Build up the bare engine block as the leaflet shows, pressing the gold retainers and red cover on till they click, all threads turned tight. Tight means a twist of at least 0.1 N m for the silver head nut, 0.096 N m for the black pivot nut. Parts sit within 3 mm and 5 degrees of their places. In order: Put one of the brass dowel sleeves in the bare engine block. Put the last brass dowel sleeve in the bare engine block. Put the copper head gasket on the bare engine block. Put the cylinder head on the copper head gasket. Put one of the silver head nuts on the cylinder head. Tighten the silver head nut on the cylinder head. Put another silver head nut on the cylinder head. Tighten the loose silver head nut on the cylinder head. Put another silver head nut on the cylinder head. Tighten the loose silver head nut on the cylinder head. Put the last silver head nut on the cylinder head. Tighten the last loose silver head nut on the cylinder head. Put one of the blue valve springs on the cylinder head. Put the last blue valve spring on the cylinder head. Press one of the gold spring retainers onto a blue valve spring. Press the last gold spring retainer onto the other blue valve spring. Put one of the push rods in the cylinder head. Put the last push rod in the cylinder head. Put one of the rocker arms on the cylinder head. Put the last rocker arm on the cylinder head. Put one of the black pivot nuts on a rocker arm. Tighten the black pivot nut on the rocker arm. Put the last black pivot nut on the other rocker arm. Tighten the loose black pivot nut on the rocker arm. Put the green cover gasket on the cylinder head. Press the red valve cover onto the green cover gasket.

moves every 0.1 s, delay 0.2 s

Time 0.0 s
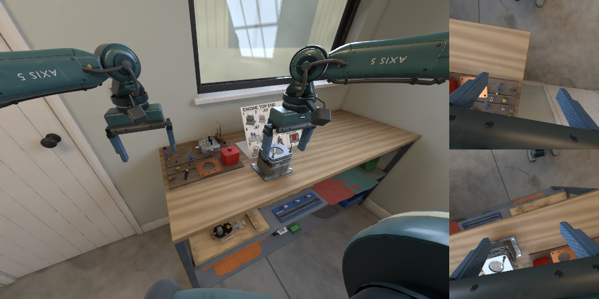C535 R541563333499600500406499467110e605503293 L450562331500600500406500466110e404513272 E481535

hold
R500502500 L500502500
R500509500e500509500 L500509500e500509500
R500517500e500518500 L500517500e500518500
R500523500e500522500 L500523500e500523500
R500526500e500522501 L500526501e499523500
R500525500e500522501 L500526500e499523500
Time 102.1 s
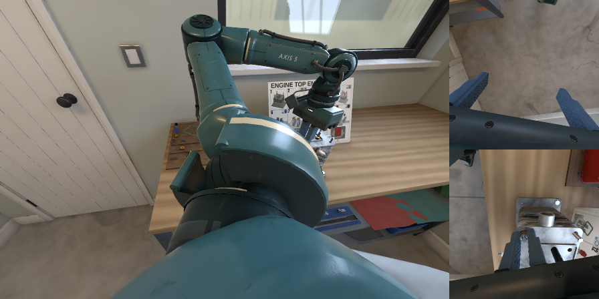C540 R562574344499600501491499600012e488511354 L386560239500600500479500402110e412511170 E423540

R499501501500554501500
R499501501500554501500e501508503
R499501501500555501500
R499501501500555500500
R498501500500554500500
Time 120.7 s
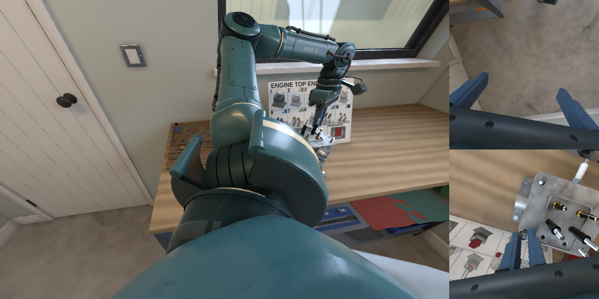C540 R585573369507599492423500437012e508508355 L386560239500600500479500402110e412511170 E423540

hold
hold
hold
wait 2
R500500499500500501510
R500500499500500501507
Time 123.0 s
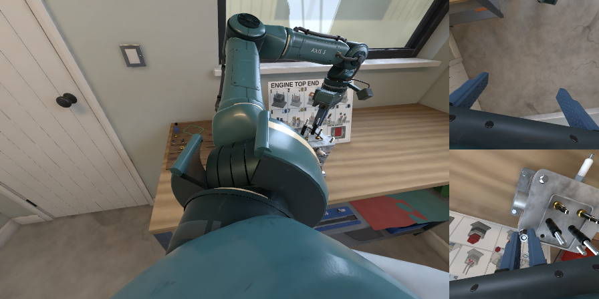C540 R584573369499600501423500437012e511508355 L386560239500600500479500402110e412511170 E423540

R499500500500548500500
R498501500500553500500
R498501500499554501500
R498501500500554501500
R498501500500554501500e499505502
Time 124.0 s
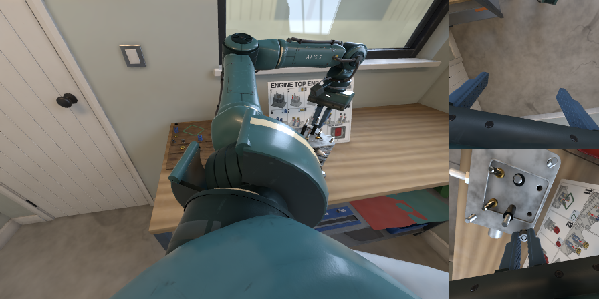C540 R585573369499600501451499587012e510518359 L386560239500600500479500402110e411511170 E423540

R498501500500553501500e501503501
R498501500500554501500
R497501500500554501500
R497501500500553501500
R497501500500554501500
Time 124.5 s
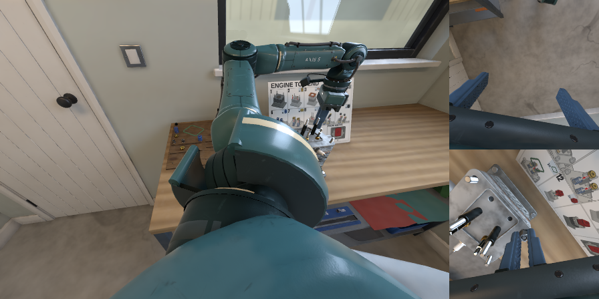C540 R585573369499600501550500587012e510521360 L386560239500600500479500402110e411511170 E423540

R498501500500555501500
R497501500500553501500e500500500
R497501500500554501500
R497501500500554501500
R497501500500554501500
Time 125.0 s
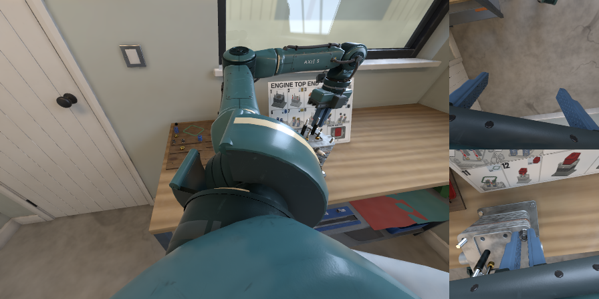C540 R585573369499600501600501503012e510523360 L386560239500600500479500402110e411511170 E423540

R497501500500545501510
R497501500500526501507
R498501500500510501500
hold
hold
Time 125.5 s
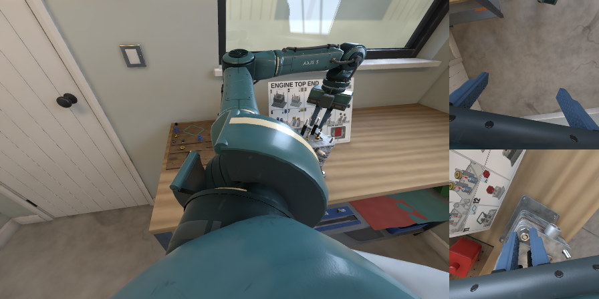C540 R584574369499600501575502434019e510525361 L386560239500600500479500402110e412511170 E423540

hold
hold
hold
R500500500500477500500
R500500500500453500500
R500500501500445500500e501495499
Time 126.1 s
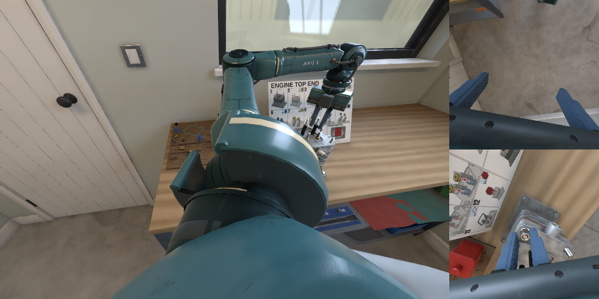C540 R584574369498600501583502445019e510525361 L386560239500600500479500402110e412511170 E423540

R500500501501445500500
R500500500501445500500
R500499500501444500500
R500499500500445500500
R500500500500445500500e500493498
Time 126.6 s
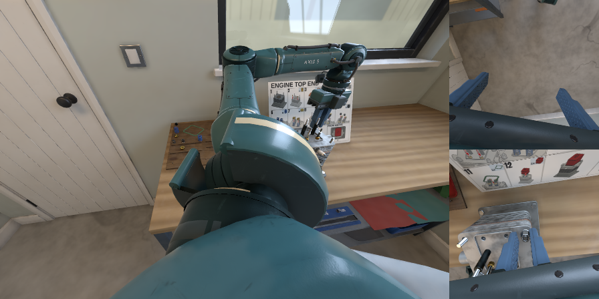C540 R584574369498600501589501545019e510523360 L386560239500600500479500402110e412511170 E423540

R500500500500445500500
R500500500500445500500
R500500500500446500500
R500500500501445500500
R500500500501445500500
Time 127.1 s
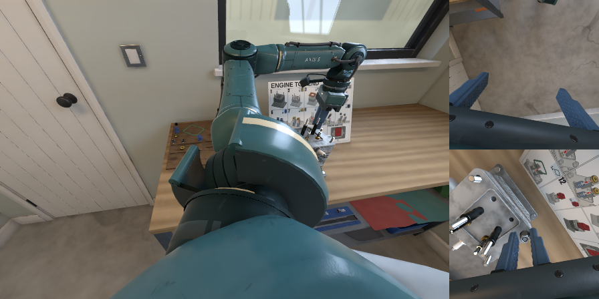C540 R584574369498600501496499600019e510520360 L386560239500600500479500402110e412511170 E423540

R500499500500445500500
R500499500500445500500e501491497
R501500500500444500500
R500500500500445500500
R500500499500445499500
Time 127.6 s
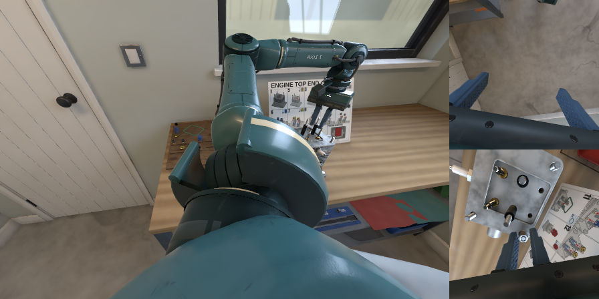C540 R584573369498600501417498555019e511516358 L386560239500600500479500402110e412511170 E423540

R500500499501445500500
R500500500501449500500
R500500501500468500500
R500500500500489500500
hold
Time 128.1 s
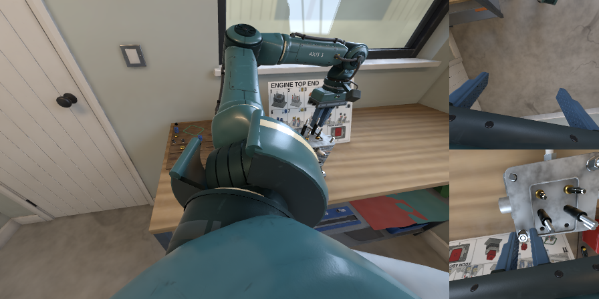C540 R584573369498600501405498469019e511512357 L386560239500600500479500402110e412511170 E423540

R500500500500500500490
hold
hold
hold
R499500500500504500500
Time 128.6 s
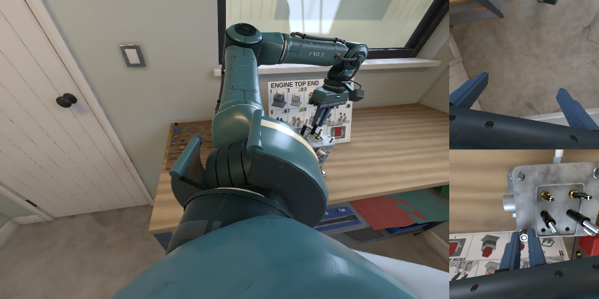C540 R584573369498600501405499467013e511512357 L386560239500600500479500402110e412511170 E423540

R499500500500524500500e499501501
R498500500500544500500
R498500500500552501500
R498500500500555501500
R498500500499556501500
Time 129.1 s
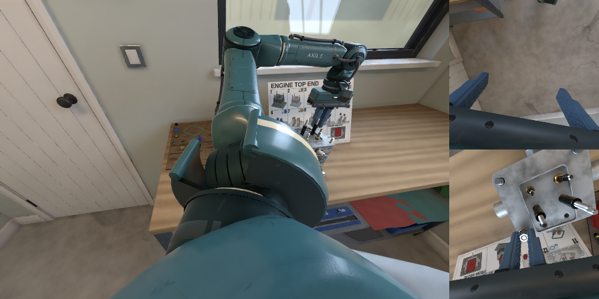C540 R584574369499600501402499521012e510515358 L386560239500600500479500402110e411511170 E423540

R498500500500555501500e499504501
R498500500500555501500
R498500500500555501500
R498500500500555501500
R498500500500555501500
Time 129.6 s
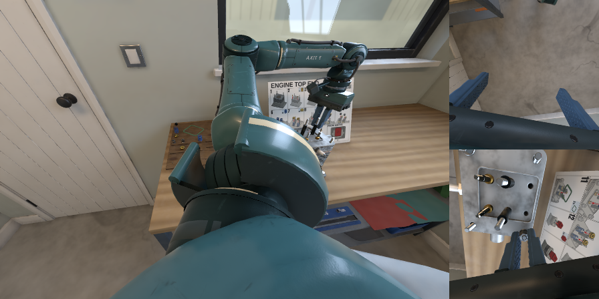C540 R585573369499600501477499597012e510518359 L386560239500600500479500402110e411511170 E423540

R498500500500556501500
R497500500500555501500e501503501
R497501500500556501500
R497501500500556501500
R498501500500555501500
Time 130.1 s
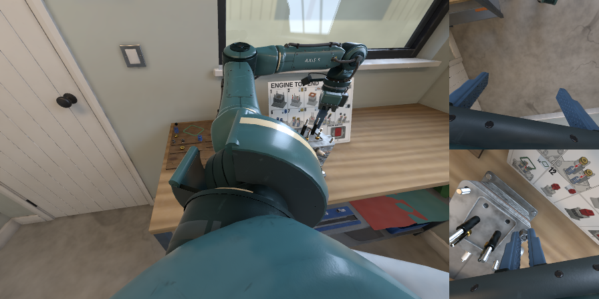C540 R584574369499600501565500576012e510521360 L386560239500600500479500402110e411511170 E423540

R497501500500554501500
R497501500500555501500e499500500
R497501500500555501500
R497501500500556501500
R497501500500553501510
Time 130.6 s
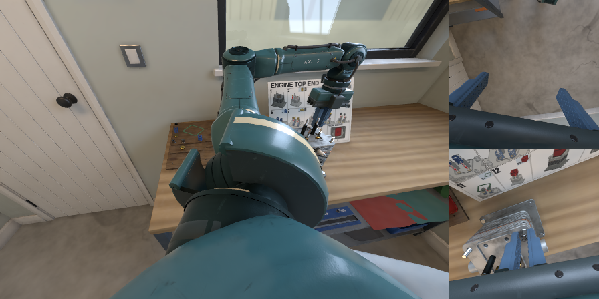C540 R585574369499600501596501473012e510523361 L386560239500600500479500402110e411511170 E423540

R497501500500535501507
R498500500500515501500
hold
hold
hold
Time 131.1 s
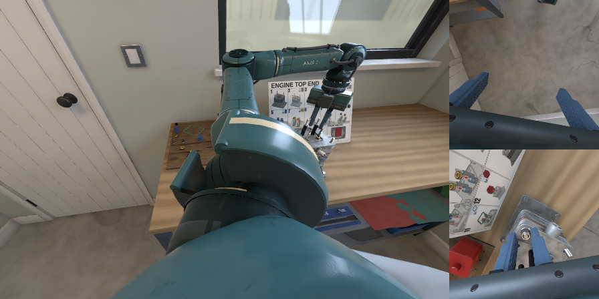C540 R584574369498600501576502436022e510525361 L386560239500600500479500402110e412511170 E423540

hold
hold
R500500500500501500500
hold
hold
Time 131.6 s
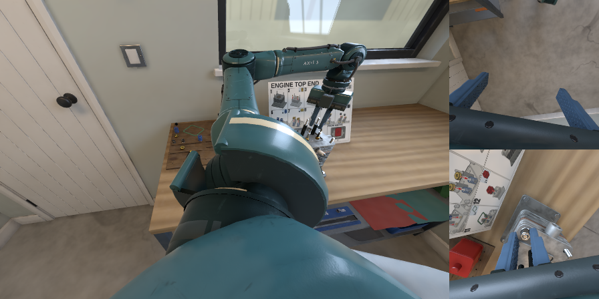C540 R584574369498600501576502435019e510525361 L386560239500600500479500402110e412511170 E423540

R500500500500476500500
R500500500500453500500
R500500500500446500500e501495499
R500500501501446500500
R500500501501445500500
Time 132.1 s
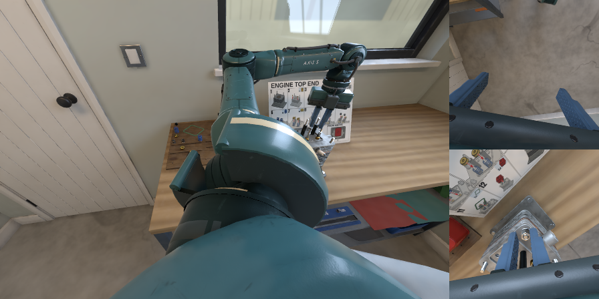C540 R584574368498600500600502495020e510524361 L386560239500600500479500402110e412511170 E423540

R500500501501444500500
R500500500500444500500
R500500500500445500500e500493498
R500500500500446500500
R500500500501445500500
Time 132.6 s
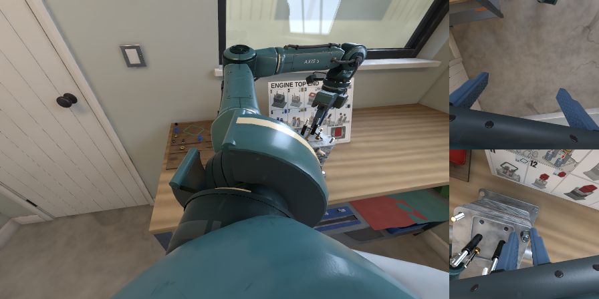C540 R584574369498600501562501578019e510521360 L386560239500600500479500402110e412511170 E423540

R500500500501444500500
R500500499500445500500
R500500499500445499500
R501500500500446499500
R501500500500445500500
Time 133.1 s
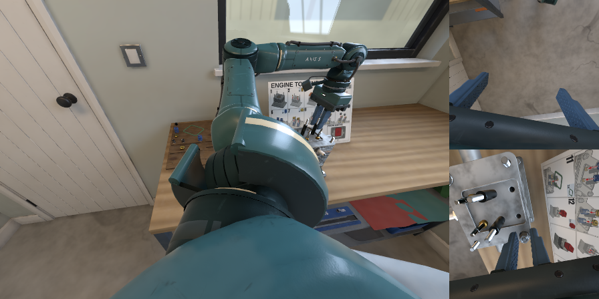C540 R584574369499600501454498589019e510518359 L386560239500600500479500402110e412511170 E423540

R500499500500445500500e501490497
R500500500500445500500
R500500500500445500500
R500500500501445500500
R500500500501449500500
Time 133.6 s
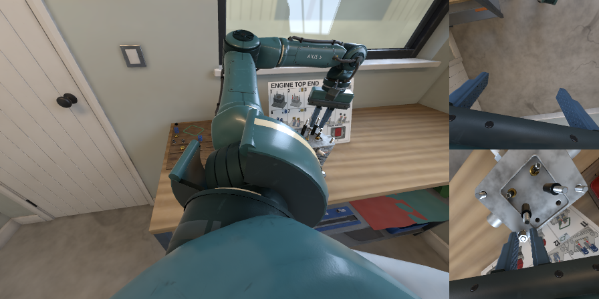C540 R584574369498600501401498515019e510515358 L386560239500600500479500402110e412511170 E423540

R500500500500468500500
hold
hold
R500500500500500500490
hold
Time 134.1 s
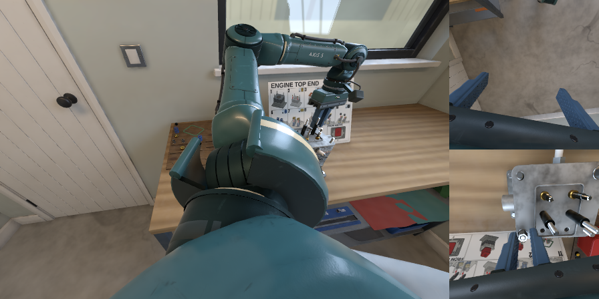C540 R584574369498600501406498466019e511513357 L386560239500600500479500402110e412511170 E423540

hold
R499500499
R499500499500504500500
R499500499500523500495
R499500499499544500500e499505502
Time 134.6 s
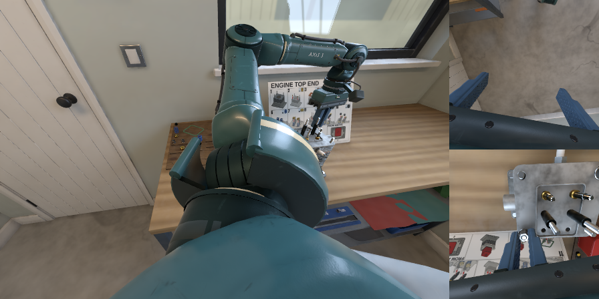C540 R584574369499600501404499473014e511513357 L386560239500600500479500402110e411511170 E423540

R498500499499553501500
R498500499500555501500
R498500499500555501500
R498500499500555501500
R498500499499555501500
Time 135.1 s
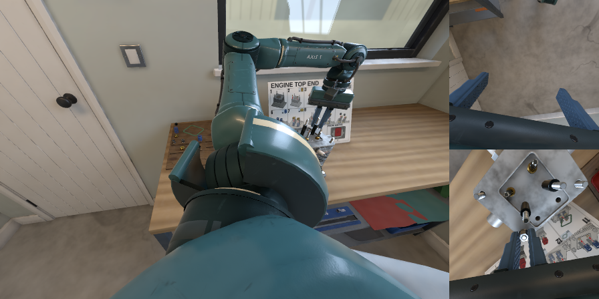C540 R585574369499600501418498557014e510517359 L386560239500600500479500402110e411511170 E423540

R497500500499555501500e500504501
R497500500500556501500
R497500500500555501500
R497500500500555501500
R497500500500555501500
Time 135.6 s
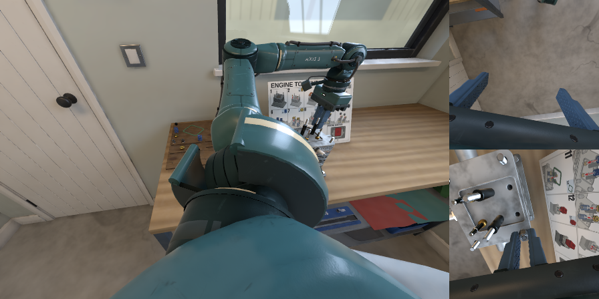C540 R585574369499600501507499600014e510520360 L386560239500600500479500402110e411511170 E423540

R497500500500555501500e500502501
R497500501500556501500
R497500501500556501500
R497500501500555501500
R497500501500555501500
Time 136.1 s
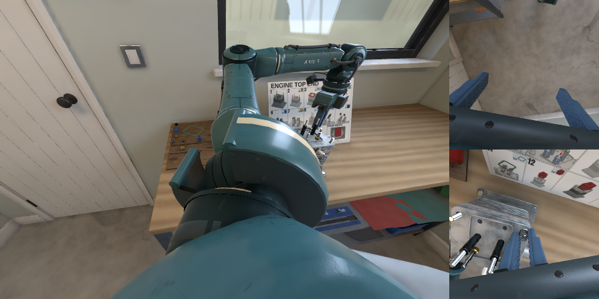C540 R585574369499600500589501545014e510523361 L386560239500600500479500402110e411511170 E423540

R497500501500555501500
R497500501500556501500e500501500
R497501501500552501510
R497500501500534501505
R498500501500515500500
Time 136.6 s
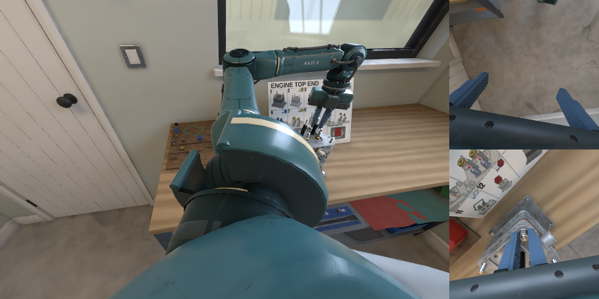C540 R584574369498600501585502448017e510524361 L386560239500600500479500402110e411511170 E423540

R500500500500505500500
hold
hold
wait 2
R500500500500477500500
R500500500501454500500
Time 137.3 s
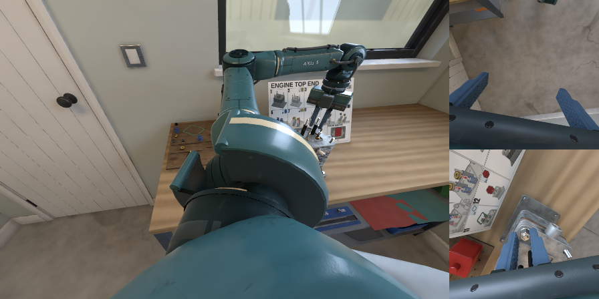C540 R584574369498600501577502437019e510525361 L386560239500600500479500402110e412511170 E423540

R500500501501445500500
R500500501500444500500
R500500500500445500500e499492498
R500500500501444500500
R500500500501445500500
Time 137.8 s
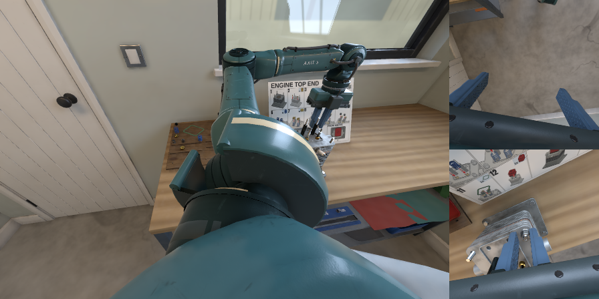C540 R584574369498600501596501528019e510523360 L386560239500600500479500402110e412511170 E423540

R500500500500445500500
R500500500500445500500
R500500500500445500500
R500500499500445500500
R500499500500445500500
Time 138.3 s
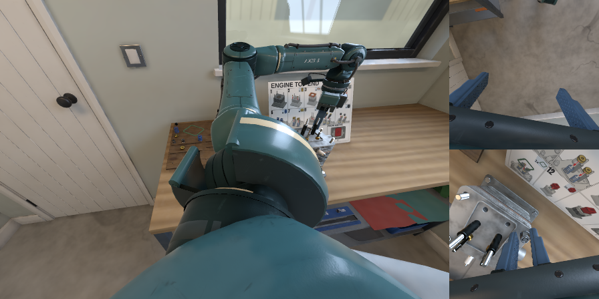C540 R584574369498600501534500594019e510520360 L386560239500600500479500402110e412511170 E423540

R500500500501445500500
R500500500501445500500e501493498
R501500500500446500500
R500500500500445500500
R500500500500445500500e500489496
